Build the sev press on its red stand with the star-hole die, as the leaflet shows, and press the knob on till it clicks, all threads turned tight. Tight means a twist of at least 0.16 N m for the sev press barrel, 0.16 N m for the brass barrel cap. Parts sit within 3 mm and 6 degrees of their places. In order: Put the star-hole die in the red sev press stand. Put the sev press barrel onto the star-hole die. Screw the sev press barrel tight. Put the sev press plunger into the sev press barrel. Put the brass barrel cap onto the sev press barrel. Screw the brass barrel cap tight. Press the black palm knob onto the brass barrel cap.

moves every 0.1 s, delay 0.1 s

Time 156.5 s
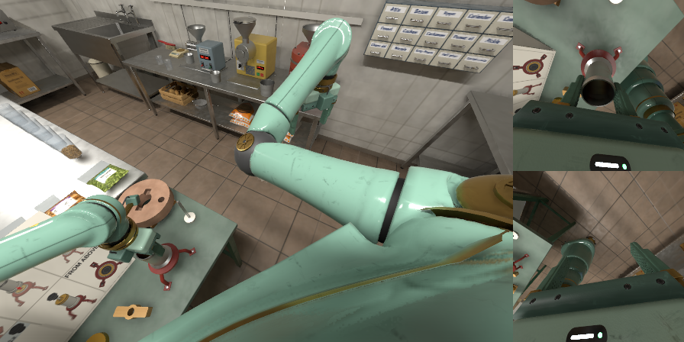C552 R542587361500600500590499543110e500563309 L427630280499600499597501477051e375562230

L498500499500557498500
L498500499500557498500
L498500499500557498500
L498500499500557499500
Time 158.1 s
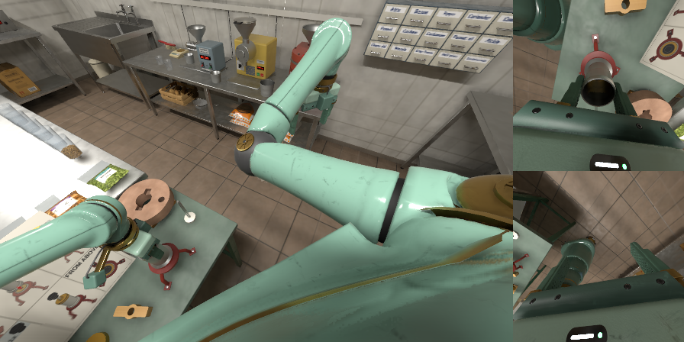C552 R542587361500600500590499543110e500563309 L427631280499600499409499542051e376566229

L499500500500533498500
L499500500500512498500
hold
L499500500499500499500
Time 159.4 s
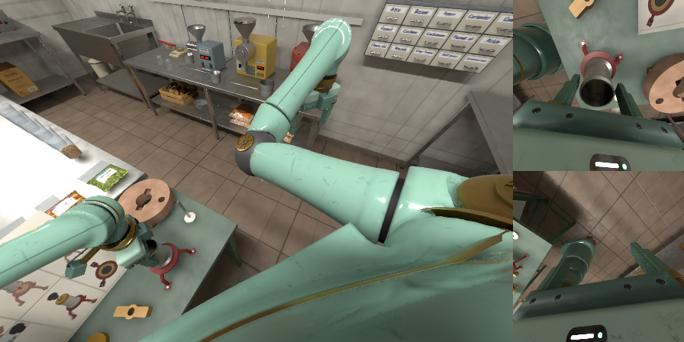C552 R542587361500600500590499543110e501563309 L427631280500600499437501577065e376567228

L501499500500445501500
L500499499499443501500
L500499499499443501500
L500500500500443501500
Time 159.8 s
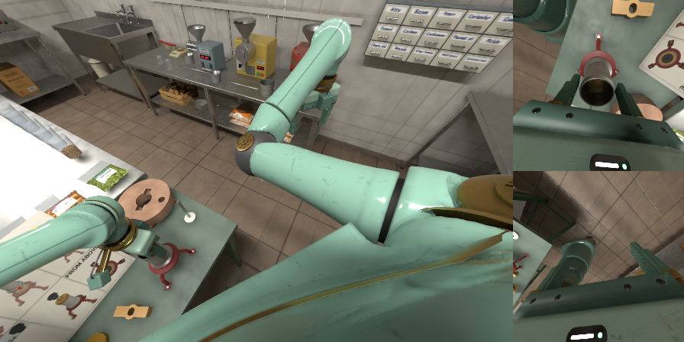C552 R542587361501600500590499543110e501563309 L427631280500600499400500509065e376566228

L501500500500443501500
L501500500499444500500
L500499500499444500500
L500499499499443501500e500501499
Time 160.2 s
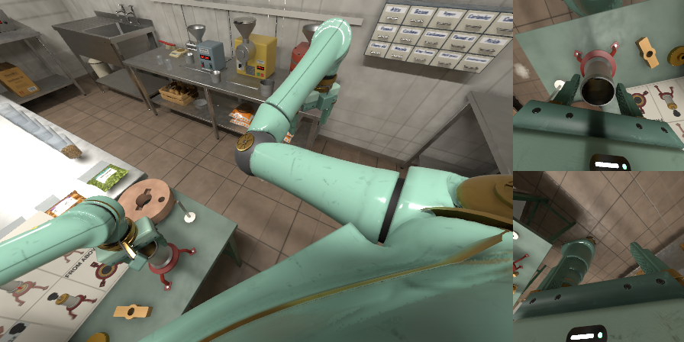C552 R542587361501600500590499543110e501563309 L427631280501600500426500432065e376565229

L500500499499443501500
L501500500500443501500
L500500500500443501500
L500499500499444501500
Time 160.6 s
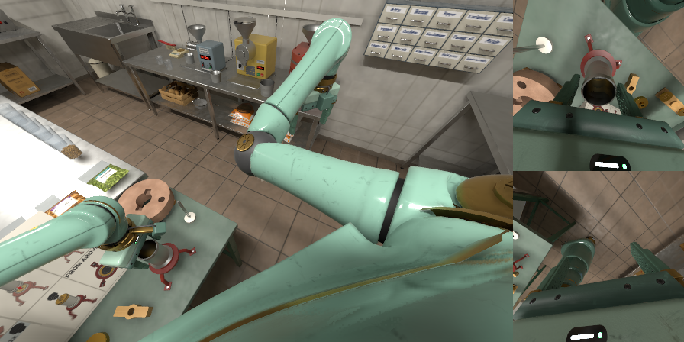C552 R542587361501600500590499543110e501564309 L427631280500600500502500400065e376565228

L500499500499444500500
L501499500499443500500
L501500499499443501500
L500500499499444501500
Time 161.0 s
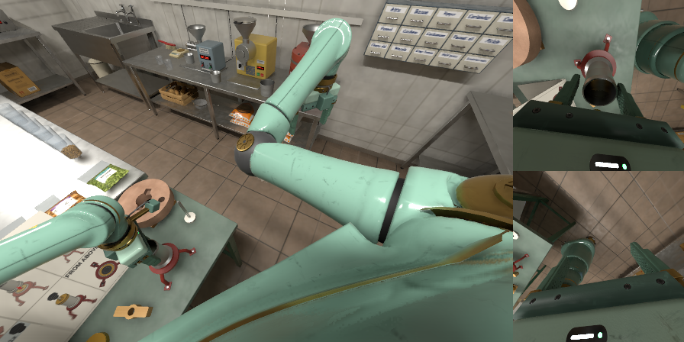C552 R542587361501600500590499543110e501564309 L427631280500600500582499442065e375563229

L500500499500444501500
L500499500500443501500
L500499500499443500500
L500500500499443500500
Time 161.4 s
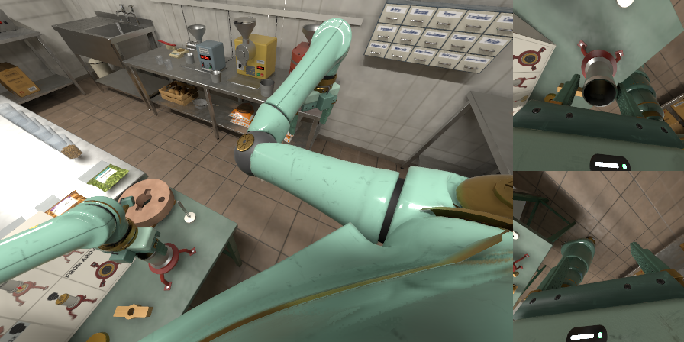C552 R542587361501600500590499543110e501564309 L427631280500600500599500511065e375562230

L501500499499443501500
L501500500500444501500
L500499500500444501500
L500499500500447500500
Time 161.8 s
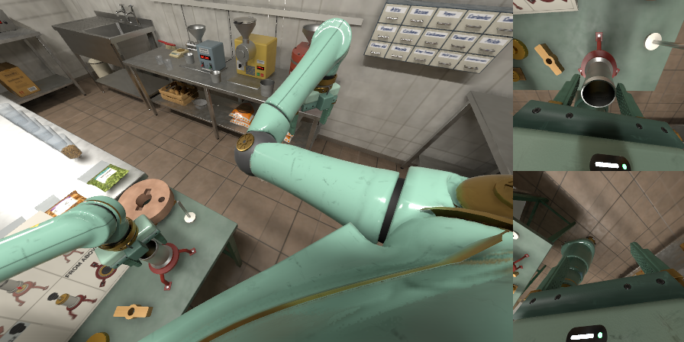C552 R542587361501600500590499543110e501564309 L427631280500600500550500587065e375561230

L500499499500466500500
L500500499
hold
L501500500500500500494
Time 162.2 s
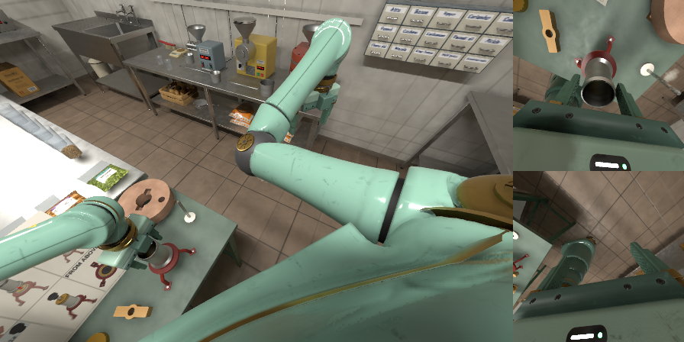C552 R542587361501600500590499543110e501564309 L427631280500600500522500598065e375561230

hold
L500500500500500500494
hold
L500499499500500500494
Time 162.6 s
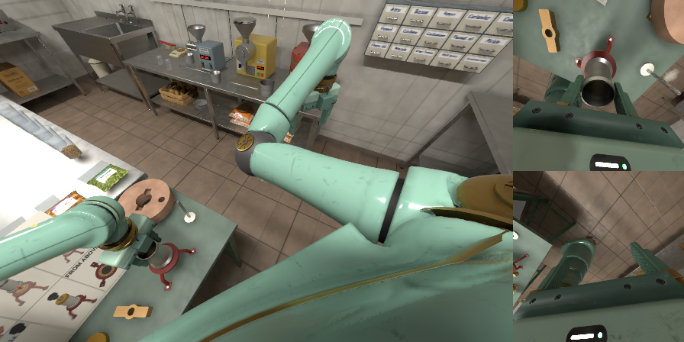C552 R542587361501600500590499543110e501564309 L427631280500600500521500598053e375561230

hold
L501499500500504500500
L501499500500524500500
L500499500500545499494
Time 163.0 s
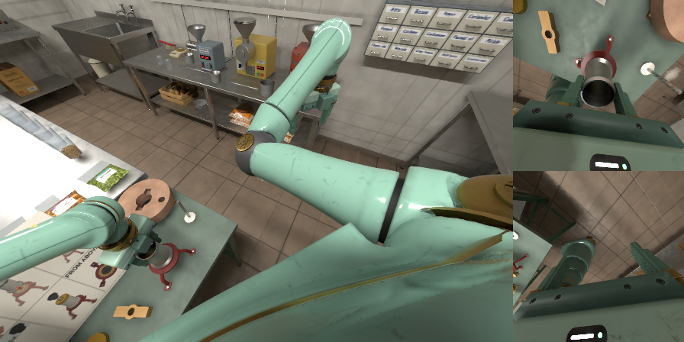C552 R542587361501600500590499543110e501564309 L427631280500600500527500596052e375561230

L500499499500554499500
L500499499501556500500
L500499499501557499500
L500499499501557499500
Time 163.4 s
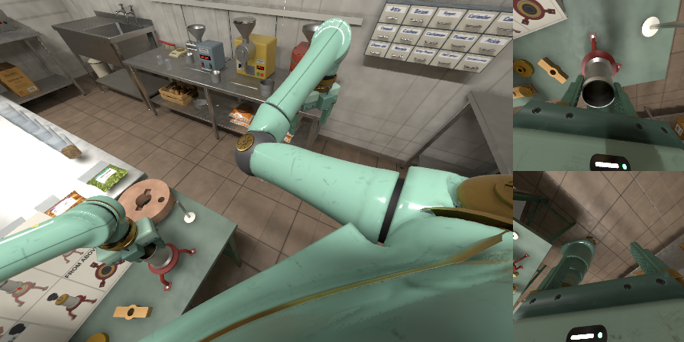C552 R542587361500600500590499543110e501564309 L427631280500600499592500539052e375562230

L499499498501557499500
L499499498501557499500
L499499498500556498500
L498499498500556499500
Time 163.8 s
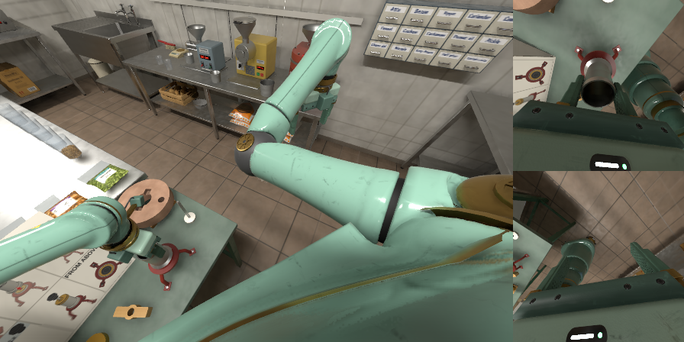C552 R542587361500600500590499543110e500564309 L427632280500600500594501467052e375563230

L498499498500557499500
L498499499500557499500
L498499499499556499500
L497499499499556499500
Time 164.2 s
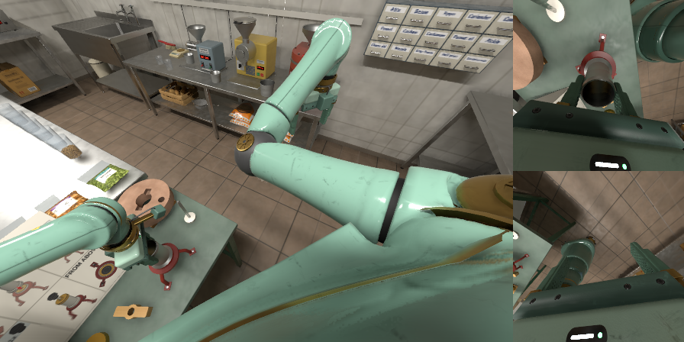C552 R542587361500600500590499543110e501564309 L427632280500600501529501404051e375564229

L497499499499557499500
L497500500500557500500
L497500500500557500500
L497500500500556500500
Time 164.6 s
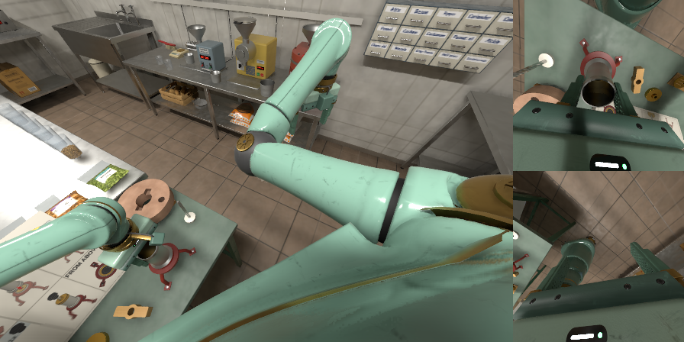C552 R542587361500600500590499543110e501564309 L427632280501600500448500414051e375565229

L497500500501556500500e501505497
L497500500501557499500
L498499501501557499500
L498499501501556499500
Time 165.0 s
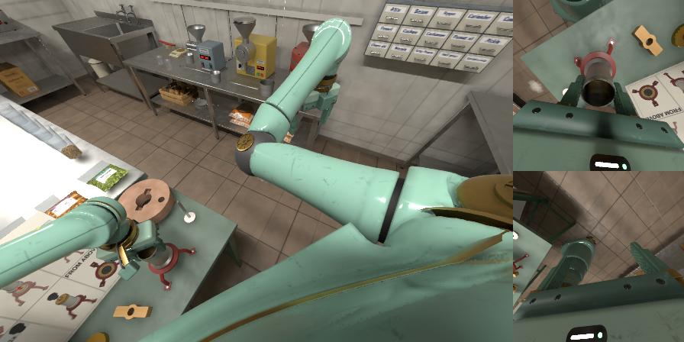C552 R542587361500600500590499543110e500563309 L427632280500600499404500471051e376566228

L498499501501556499500
L498499501501557498500
L499499501501557498500
L499499501501553498500
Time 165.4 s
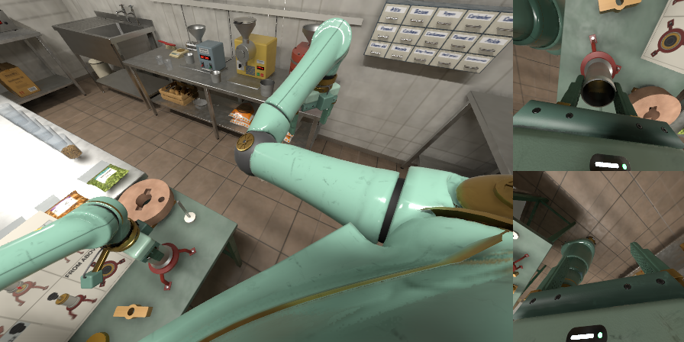C552 R542587361500600500590499543110e501563309 L427632280499600500420499560051e376567228

L499499501500533498500
L499499500500512498500
hold
L499499500499500499500
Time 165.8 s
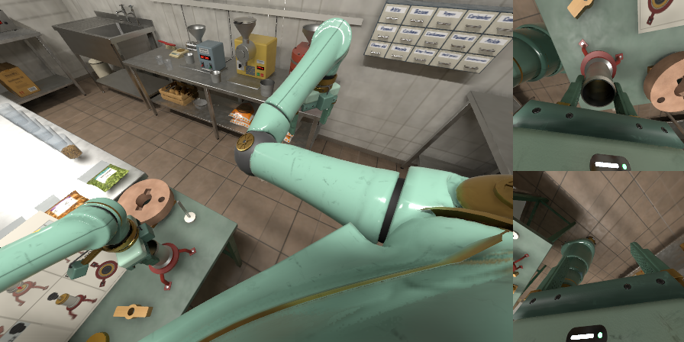C552 R542587361500600500590499543110e501563309 L427632280500600501441499581051e376567227

hold
hold
L499499500499499499514
hold
hold
